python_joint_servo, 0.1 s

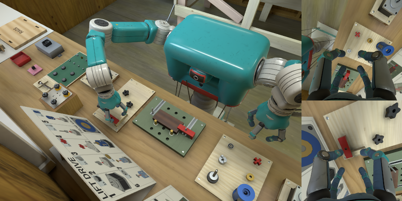R joints 115 51 -83 80 112 -95 -63, 538 -168 82, -1 0 -100, -44 90 1, 56, tips 0 -35 123, 35 0 123, 0 35 123, -35 0 123. L joints 153 90 -111 115 -51 98 121, 358 315 177, 0 0 -100, 34 94 0, 46, tips 0 29 123, 29 0 123, 0 -30 123, -29 0 123. Torso joints 231. Base. Camera 768 258 735, -44 -42 -79, -61 79 -7
right.servo_j([2.000, 0.888, -1.447, 1.395, 1.949, -1.650, -1.094])
right.gripper.move(0.056)
right.move_thumb(0.000, -0.035, 0.123)
right.move_index(0.035, 0.000, 0.123)
right.move_middle(0.000, 0.035, 0.123)
right.move_ring(-0.035, 0.000, 0.123)
left.servo_j([2.673, 1.573, -1.938, 2.011, -0.883, 1.714, 2.105])
left.gripper.move(0.046)
left.move_thumb(0.000, 0.029, 0.123)
left.move_index(0.029, 0.000, 0.123)
left.move_middle(0.000, -0.030, 0.123)
left.move_ring(-0.029, 0.000, 0.123)
torso.move(0.231)
base.move(0.000, 0.000, 0.000)

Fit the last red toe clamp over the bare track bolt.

right.servo_j([1.965, 0.921, -1.441, 1.370, 1.920, -1.657, -1.429])
right.gripper.move(0.057)
right.move_ring(-0.036, 0.000, 0.123)
left.servo_j([2.674, 1.572, -1.938, 2.010, -0.883, 1.716, 2.106])
left.move_thumb(0.000, 0.030, 0.123)
left.move_index(0.030, 0.000, 0.123)
left.move_ring(-0.030, 0.000, 0.123)
base.move(0.000, 0.000, 0.001)
